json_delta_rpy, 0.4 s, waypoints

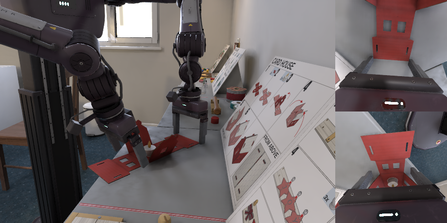R 437 -96 25, 7 35 -93, -98 20 0, 110. L 483 133 12, 0 0 -100, -98 20 0, 101. Base. Camera 838 -504 310, -54 79 -29, 82 57 1

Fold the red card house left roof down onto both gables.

{"right": {"position": {"x": 3.5, "y": 19.5, "z": -8.0}, "rotation": {"roll": -0.3, "pitch": 0.1, "yaw": 0.6}, "grip": 0.82}, "left": {"position": {"x": 0.1, "y": 0.3, "z": -2.1}, "rotation": {"roll": 0.0, "pitch": -0.3, "yaw": 0.2}, "grip": 0.90}, "base": {"forward": 0.0, "left": -0.4, "turn_left": 0.0}}
